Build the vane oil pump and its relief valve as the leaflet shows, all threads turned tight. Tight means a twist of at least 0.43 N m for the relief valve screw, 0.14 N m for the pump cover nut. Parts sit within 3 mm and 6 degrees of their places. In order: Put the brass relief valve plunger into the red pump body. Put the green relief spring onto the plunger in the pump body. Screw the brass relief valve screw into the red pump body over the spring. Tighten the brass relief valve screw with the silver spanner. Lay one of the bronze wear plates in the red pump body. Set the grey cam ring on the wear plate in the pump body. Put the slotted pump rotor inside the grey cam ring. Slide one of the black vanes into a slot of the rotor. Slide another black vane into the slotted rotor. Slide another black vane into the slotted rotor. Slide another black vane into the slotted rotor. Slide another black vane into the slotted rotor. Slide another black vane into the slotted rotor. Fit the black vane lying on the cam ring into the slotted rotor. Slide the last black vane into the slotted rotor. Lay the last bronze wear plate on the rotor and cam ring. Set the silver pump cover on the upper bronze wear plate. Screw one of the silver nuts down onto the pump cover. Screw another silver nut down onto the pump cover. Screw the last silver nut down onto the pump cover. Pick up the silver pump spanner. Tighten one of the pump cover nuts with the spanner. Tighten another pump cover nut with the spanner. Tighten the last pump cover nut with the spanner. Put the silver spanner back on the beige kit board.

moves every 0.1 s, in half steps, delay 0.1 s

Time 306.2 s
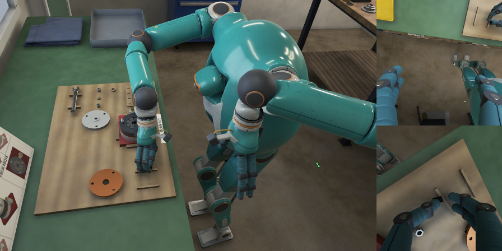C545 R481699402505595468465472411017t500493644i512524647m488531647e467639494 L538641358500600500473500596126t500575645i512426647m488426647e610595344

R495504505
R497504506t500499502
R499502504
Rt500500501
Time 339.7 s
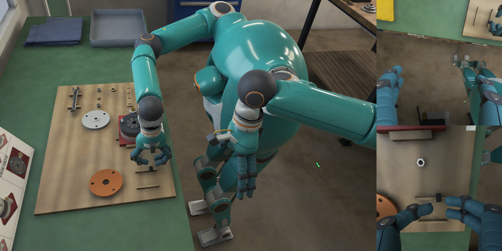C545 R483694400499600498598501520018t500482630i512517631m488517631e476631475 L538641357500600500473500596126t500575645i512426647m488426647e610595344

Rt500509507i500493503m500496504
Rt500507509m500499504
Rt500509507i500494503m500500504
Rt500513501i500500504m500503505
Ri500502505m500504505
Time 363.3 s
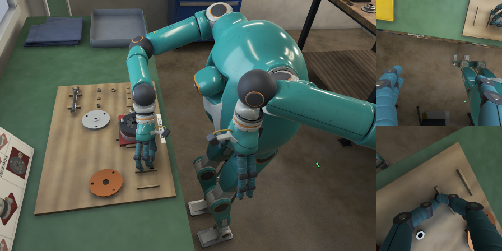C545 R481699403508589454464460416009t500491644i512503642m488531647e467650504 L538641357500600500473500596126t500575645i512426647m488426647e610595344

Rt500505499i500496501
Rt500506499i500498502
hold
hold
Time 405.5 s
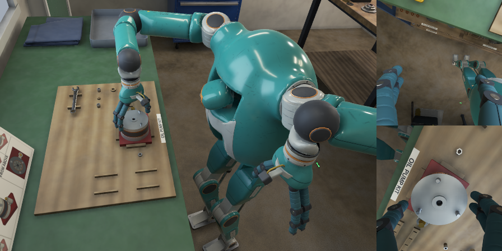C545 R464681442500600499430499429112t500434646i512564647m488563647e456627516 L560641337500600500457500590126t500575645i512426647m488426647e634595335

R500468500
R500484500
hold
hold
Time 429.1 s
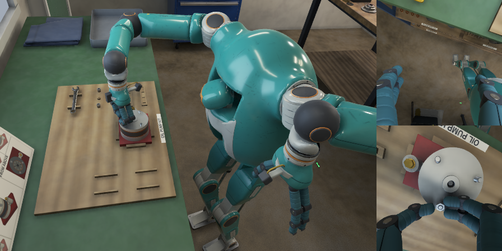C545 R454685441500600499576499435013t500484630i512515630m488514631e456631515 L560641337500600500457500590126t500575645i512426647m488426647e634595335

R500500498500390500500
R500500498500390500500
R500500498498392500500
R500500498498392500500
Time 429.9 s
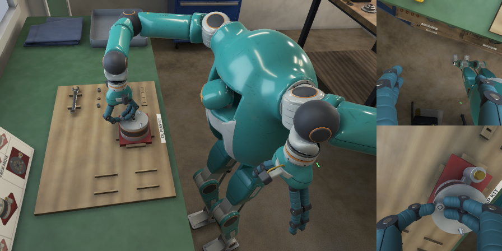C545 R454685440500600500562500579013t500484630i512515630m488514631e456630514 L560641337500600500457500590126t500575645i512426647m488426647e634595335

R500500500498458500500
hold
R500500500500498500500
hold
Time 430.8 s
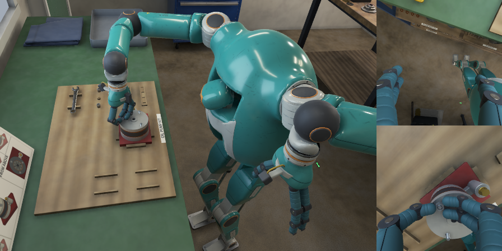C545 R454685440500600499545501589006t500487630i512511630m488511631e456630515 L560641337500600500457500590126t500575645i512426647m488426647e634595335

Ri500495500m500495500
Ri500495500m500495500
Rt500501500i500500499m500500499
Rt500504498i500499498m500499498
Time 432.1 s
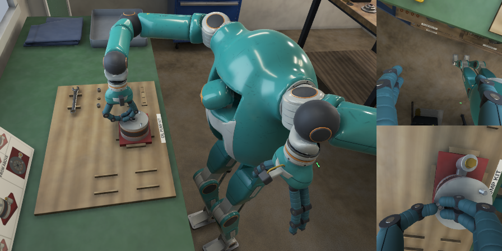C545 R454685440500600500598500518002t500489629i512508631m488508631e456630514 L560641337500600500457500590126t500575645i512426647m488426647e634595335

R498500502500610500500
R498500502500610500500
R500500502500610500500
R500500502500610500500
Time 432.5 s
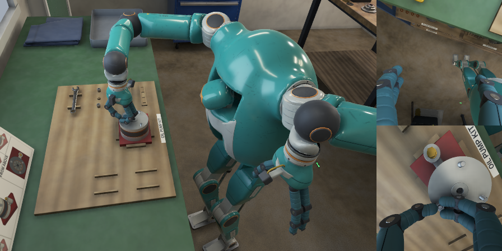C545 R454685440500600500581500441002t500489629i512508631m488508631e456632515 L560641337500600500457500590126t500575645i512426647m488426647e634595335

R500500502500610500500
R502500502500610500500e500498502
R502500502500610500500
R502500502500610498500
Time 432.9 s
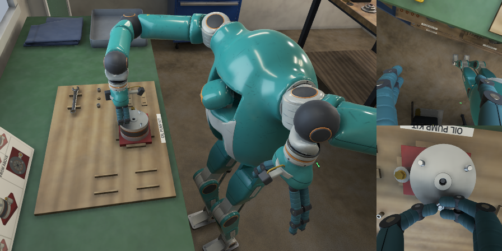C545 R454685440499600500513500401002t500489629i512508631m488508631e456632515 L560641337500600500457500590126t500575645i512426647m488426647e634595335

R502500502500610498500
R502500500500610500500
R502500500500610500500
R502500500500608500500
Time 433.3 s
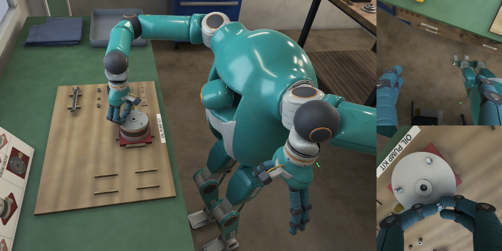C545 R455685440500600500438499422002t500489629i512508631m488508631e456634515 L560641337500600500457500590126t500575645i512426647m488426647e634595335

R502500500500608500500
R502500500500610500500e500500498
R502500498500610500500
R502500498500610500500
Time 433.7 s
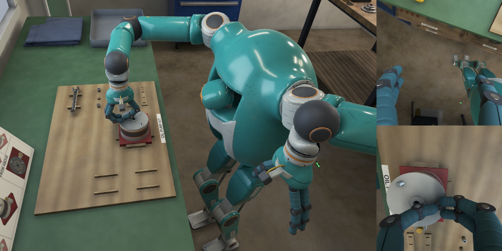C545 R455685440499600500400499490002t500489629i512508631m488508631e456635514 L560641337500600500457500590126t500575645i512426647m488426647e634595335

R502500498500610500500
R502500498500608498500
R500500498498608498500
R500500498500586500500
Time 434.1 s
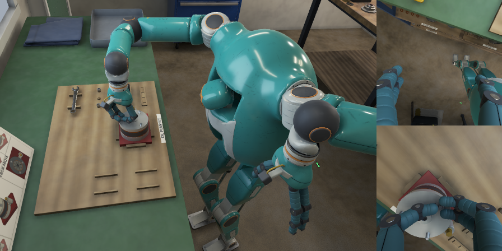C545 R455685440500600500424500565002t500489629i512508631m488508631e456637514 L560641337500600500457500590126t500575645i512426647m488426647e634595335

R502500498500544500500
R502500498500512500500
hold
hold
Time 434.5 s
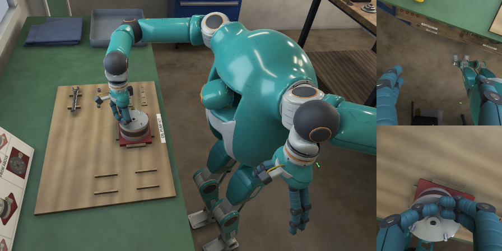C545 R455685440500600500447500585002t500489629i512508631m488508631e456637513 L560641337500600500457500590126t500575645i512426647m488426647e634595335

Rt500502499i500497498m500496498
Rt500499500i500499500m500499500
Rt500498500i500502500m500502500
Rt500497500i500503500m500503500
Rt500496500i500505500m500505500
R500500500
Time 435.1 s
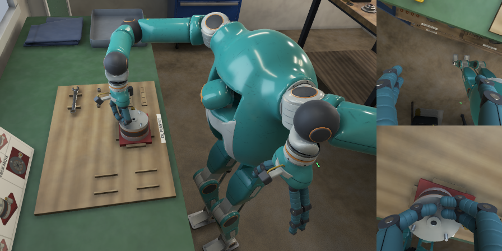C545 R455685439500600499446500584007t500486629i512510631m488511631e456637513 L560641337500600500457500590126t500575645i512426647m488426647e634595335

Ri500504500m500504500
Rm500502500
hold
Rm500501499
R500498502500476500500
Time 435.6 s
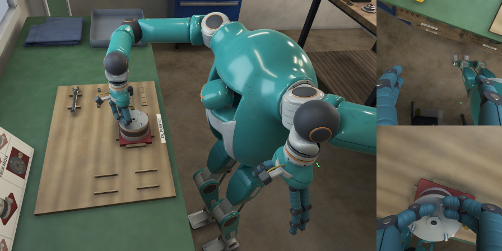C545 R455685439500600499446500584012t500484629i512514631m488514631e456637513 L560641337500600500457500590126t500575645i512426647m488426647e634595335

R498498502500434500500e499488504
R498498502498402500500
R500498502498392500500
R503500504500392500500
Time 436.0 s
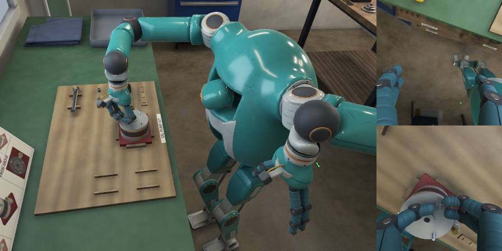C545 R455685440500600499412501547013t500484629i512514631m488515630e456635514 L560641337500600500457500590126t500575645i512426647m488426647e634595335

R500500502500390500500
R500500502500390500500
R500500502500390500500
R500500502498390502500e500490502
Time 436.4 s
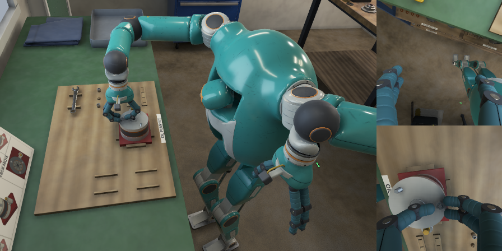C545 R455685440500600499405500469013t500484629i512514631m488515630e456635515 L560641337500600500457500590126t500575645i512426647m488426647e634595335

R498500500498392502500
R498500500500392500500
R498502500500390500500
R498500500500390500500
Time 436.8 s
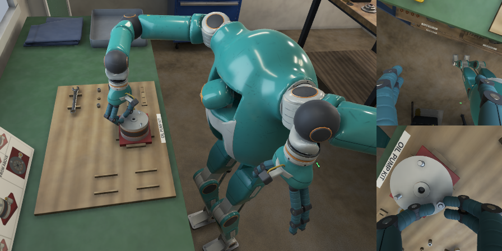C545 R455685441500600499457499410013t500484629i512514631m488515630e456633515 L560641337500600500457500590126t500575645i512426647m488426647e634595335

R498500500500392500500
R498500500500390500500
R500500500498390500500e498490502
R500500498498392500500
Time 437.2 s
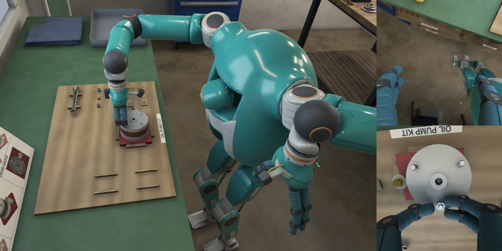C545 R454685441500600499535499406013t500484629i512514631m488515630e456632515 L560641337500600500457500590126t500575645i512426647m488426647e634595335

R498500500500390502500
R498500498500392502500
R500500498500390500500
R500500498500390500500
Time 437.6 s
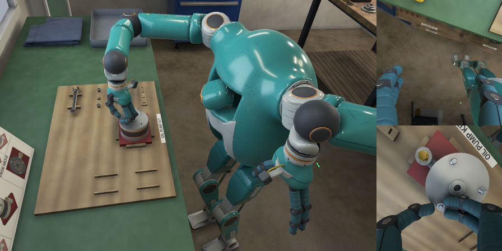C545 R454685440500600499592500460013t500484629i512514631m488515630e456632515 L560641337500600500457500590126t500575645i512426647m488426647e634595335

R500500498498392500500
R500500498498392500500e500492502
R500500500500390500500
R500500500500392502500
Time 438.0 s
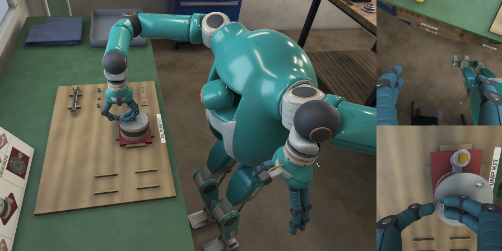C545 R454685440500600499592500538013t500484629i512514631m488515630e456630515 L560641337500600500457500590126t500575645i512426647m488426647e634595335

R502504500500390502500
R502504498498414500500
R500502500500456500500
R500500500
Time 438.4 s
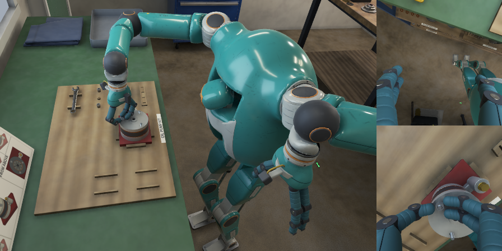C545 R454685440500600499548501588013t500484629i512514631m488515630e456631515 L560641337500600500457500590126t500575645i512426647m488426647e634595335

R500500500500500500500
hold
Rt500505500i500495499m500495500
hold
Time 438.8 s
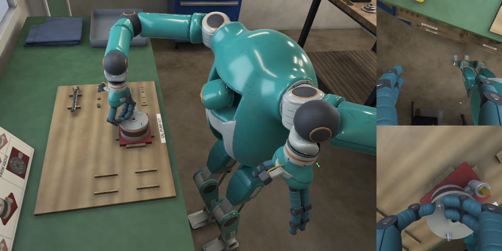C545 R454685440500600499547501588013t500484629i512514631m488515630e456631515 L560641337500600500457500590126t500575645i512426647m488426647e634595335

Ri500495499m500495500
Rt500499500i500495500m500495500
Ri500496500m500495500
Ri500496501m500495500
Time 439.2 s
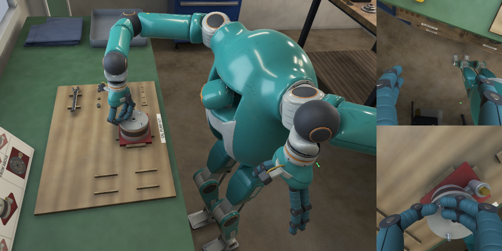C545 R454685440500600499547501588004t500487629i512508630m488509631e456631515 L560641337500600500457500590126t500575645i512426647m488426647e634595335

Rt500501500i500501500m500500499
Rt500503499i500499499m500499499
Rt500506497i500498497m500497497
Rt500506497i500496498
R500500500500524500500t500506497i500495498m500494497
R498500498500566500500t500504498i500496498m500495497
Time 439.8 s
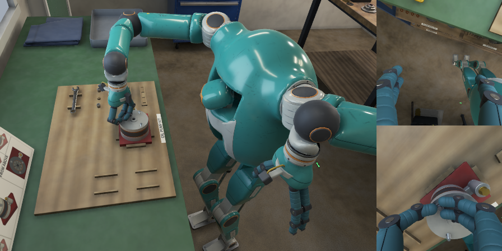C545 R454685440500600499553501585002t500488629i512507630m488508631e456631515 L560641337500600500457500590126t500575645i512426647m488426647e634595335

R498498500500596500500i500497499m500495498
R498500500500608500500i500497498e500496500
R498500500500608500500i500496498m500494497
R498500500500610500500t500505497
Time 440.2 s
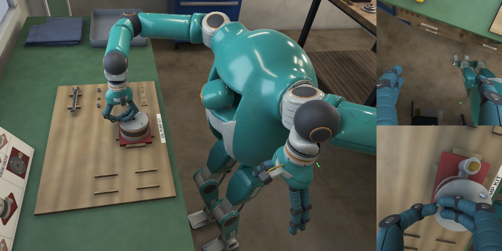C545 R454685440500600499596501527002t500489629i512507630m488509631e456631515 L560641337500600500457500590126t500575645i512426647m488426647e634595335

R498500502500610500500i500495497m500493496
R498500502500610500500t500506497
R500500502500608500500
R500500502500608498500
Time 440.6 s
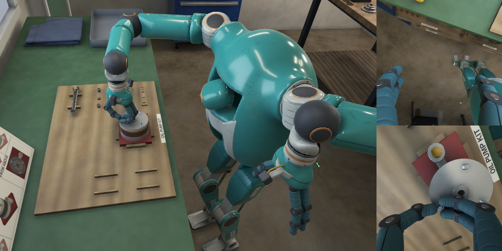C545 R454685440499600499586500449002t500489629i512507630m488509631e456632515 L560641337500600500457500590126t500575645i512426647m488426647e634595335

R500500502500610498500
R500500502500610500500e500498502
R500500502500610500500
R502500502500610500500
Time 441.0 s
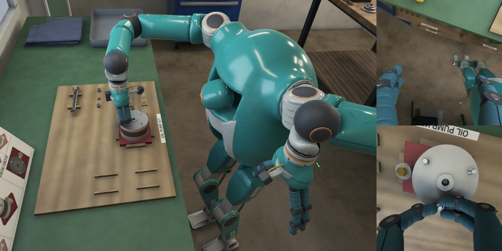C545 R455685440499600499523499403002t500489629i512507631m488509631e456632515 L560641337500600500457500590126t500575645i512426647m488426647e634595335

R502500502500610498500
R502500502500610498500
R502500502500608498500
R502500500500608500500
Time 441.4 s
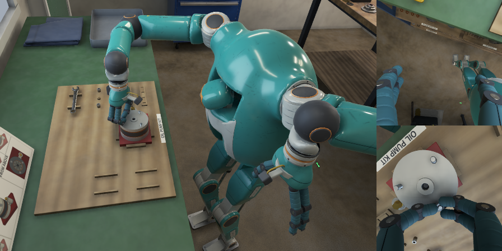C545 R455685440500600499446499416002t500489629i512507631m488509631e456634515 L560641337500600500457500590126t500575645i512426647m488426647e634595335

R502500500502610500500
R502500500500610498500e500500498
R502498500500608498500
R502498500500610500500
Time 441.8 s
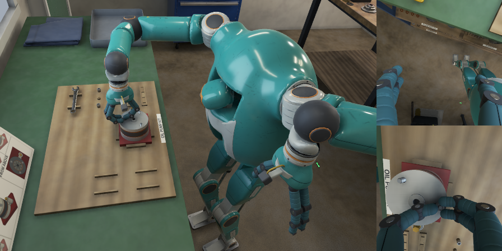C545 R455685440500600499402500480002t500489629i512507631m488509631e456635515 L560641337500600500457500590126t500575645i512426647m488426647e634595335

R502498500500610500500
R502498498500610500500
R502498498500610498500t500505497i500494496m500492495
R502498498500610500500
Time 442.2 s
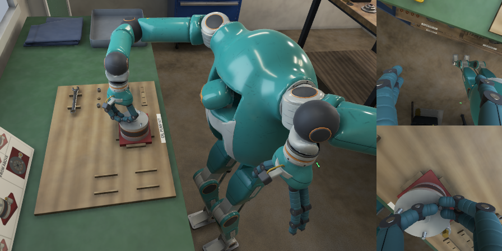C545 R455685440500600500418500558002t500489629i512507631m488509631e456637514 L560641337500600500457500590126t500575645i512426647m488426647e634595335

R502498498500586500500
R502498500500542500500
R502498500498512500500
hold
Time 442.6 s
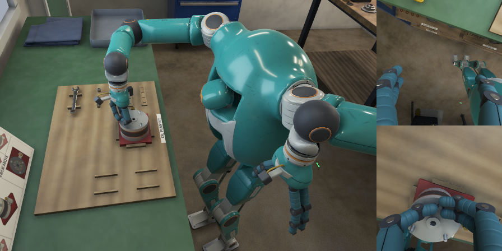C545 R455685440500600499447500585002t500489629i512507631m488509631e456638514 L560641337500600500457500590126t500575645i512426647m488426647e634595335

hold
Rt500503499i500497498m500496498
Rt500500499i500499500m500499500
Rt500498500i500502500m500502500
Rt500497500i500503500m500503500
Rt500495500i500505499m500505499
Rt500497500
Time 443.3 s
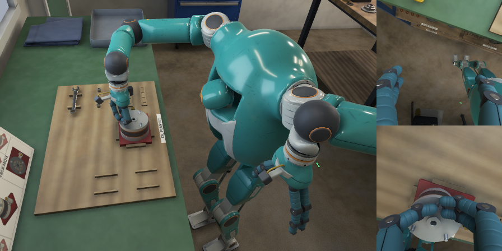C545 R455685440499600499447501585005t500487629i512509631m488510631e457638514 L560641337500600500457500590126t500575645i512426647m488426647e634595335

Ri500504500m500503500
Ri500503500m500502500
R500500500500476500500
R498498502500432500500e499488504
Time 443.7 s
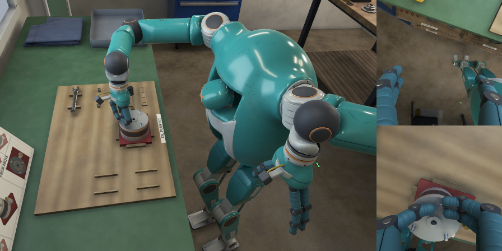C545 R455685440500600499445501584012t500485629i512513630m488514631e457638514 L560641337500600500457500590126t500575645i512426647m488426647e634595335

R499498504500402500500
R499498504500392500500
R500500502500392500500
R500500500498390500500
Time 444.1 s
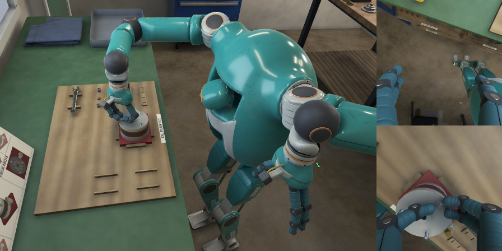C545 R455685440500600499404500528012t500485629i512514630m488515631e456636515 L560641337500600500457500590126t500575645i512426647m488426647e634595335

R500500502498392500500
R500500502500390502500
R498500502500390502500e498488500
R498500500500390500500
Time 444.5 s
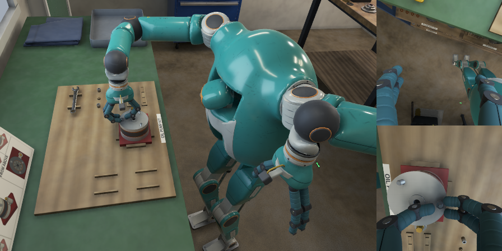C545 R455685441500600499413499450012t500485629i512514630m488515631e456634515 L560641337500600500457500590126t500575645i512426647m488426647e634595335

R498500500500392500500
R498498500498390502500
R498498500498390502500
R498500500500390500500
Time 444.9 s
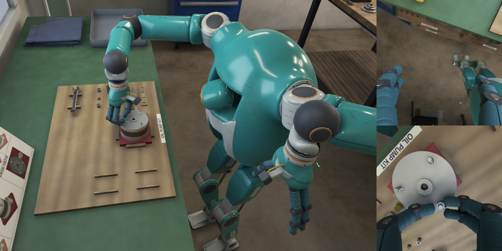C545 R455685441500600499475499403012t500485629i512514630m488515631e456633516 L560641337500600500457500590126t500575645i512426647m488426647e634595335

R498502500500390500500
R500500498500390500500e500490500
R500500498500392502500
R498498498500390502500
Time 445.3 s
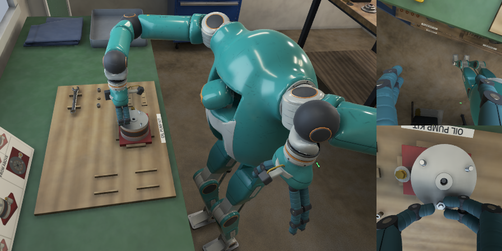C545 R454685440500600499552499415012t500485629i512514630m488515631e456632515 L560641337500600500457500590126t500575645i512426647m488426647e634595335

R500502500500390500500
R500500500500390500500
R500500500498390500500
R500500498498390500500
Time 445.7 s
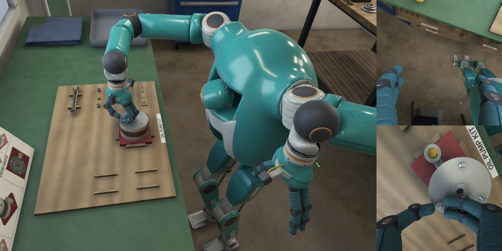C545 R454685440500600499598500479012t500485629i512514630m488515631e456632515 L560641337500600500457500590126t500575645i512426647m488426647e634595335

R500500498500392502500
R500500498500390502500e498490498
R502500498498390502500
R502502498498390500500
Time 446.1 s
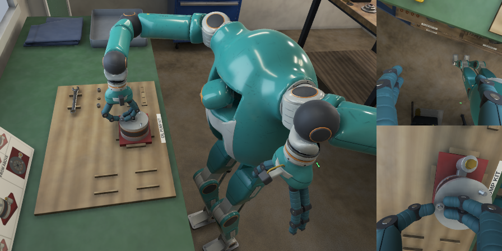C545 R454685440500600499583501556012t500485629i512514630m488515631e456631515 L560641337500600500457500590126t500575645i512426647m488426647e634595335

R502502500500414500500
R500502500500458500500
hold
hold
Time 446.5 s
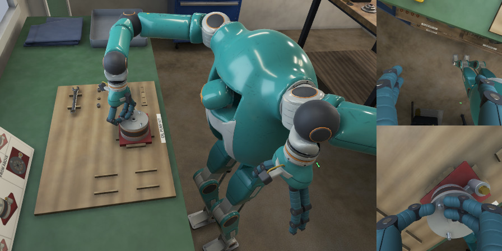C545 R454685440500600499547501588012t500485629i512514630m488515631e456631515 L560641337500600500457500590126t500575645i512426647m488426647e634595335

hold
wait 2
R500502502
hold
hold
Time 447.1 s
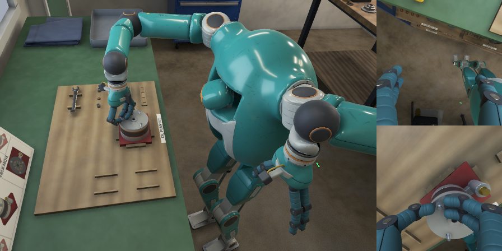C545 R454685440500600499547501588012t500485629i512514630m488515631e456631515 L560641337500600500457500590126t500575645i512426647m488426647e634595335

hold
Rt500505500i500495500m500495499
hold
Rt500505501m500495500
Rt500499500i500495500m500495500
Rt500498500i500495500m500495500
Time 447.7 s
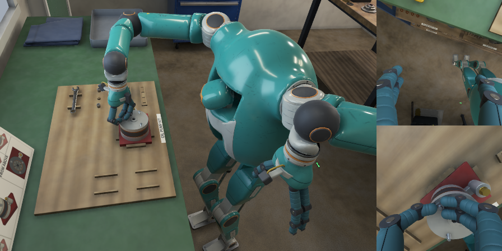C545 R454685440500600499547501588004t500488630i512509630m488510631e456631515 L560641337500600500457500590126t500575645i512426647m488426647e634595335

Ri500495500m500499500
Rt500502499i500500499
Rt500505498i500500499m500499499
Rt500506497m500498498
Rt500504498
R500500500500522500500t500503499i500498499
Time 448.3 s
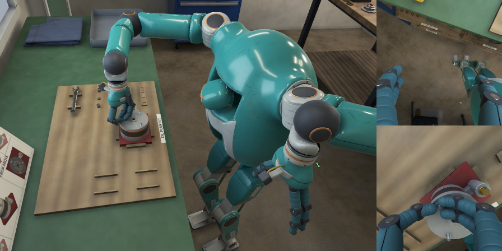C545 R454685440500600499547501588002t500488629i512507630m488509631e456631515 L560641337500600500457500590126t500575645i512426647m488426647e634595335

R498500500502562500500m500496498
R498500500502592500500t500504499i500497499
R498500500500602500500
R498500500500604500500i500496498m500495497
